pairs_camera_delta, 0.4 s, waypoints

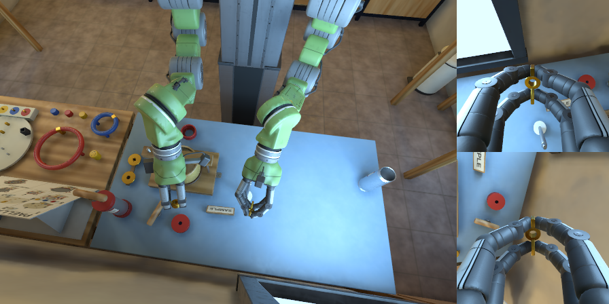R -135 123 577, -3 81 59, 20 58 -79, 0, tips 19 -7 146, 18 7 146, -18 7 146, -18 -7 146. L 60 149 599, -20 91 37, -94 -28 17, 0, tips 18 6 146, 18 -8 146, -18 -7 146, -18 7 146. Base. Camera 909, 0 -40 -91

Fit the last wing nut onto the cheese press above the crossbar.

R: position x=+0 y=+1 z=+0 rotation rx=+0.1 ry=+0.0 rz=+0.0 thumb thumb_x=+0 thumb_y=+29 thumb_z=-18 index index_x=+0 index_y=-40 index_z=-29 middle middle_x=+0 middle_y=-38 middle_z=-28 ring ring_x=+0 ring_y=+38 ring_z=-27 | L: position x=+0 y=+1 z=+0 rotation rx=-0.1 ry=+0.0 rz=+0.0 thumb thumb_x=+0 thumb_y=-26 thumb_z=-16 index index_x=+0 index_y=+38 index_z=-28 middle middle_x=+0 middle_y=+39 middle_z=-29 ring ring_x=+0 ring_y=-38 ring_z=-28 | base forward=-100 left=-4 turn_left=+0.0
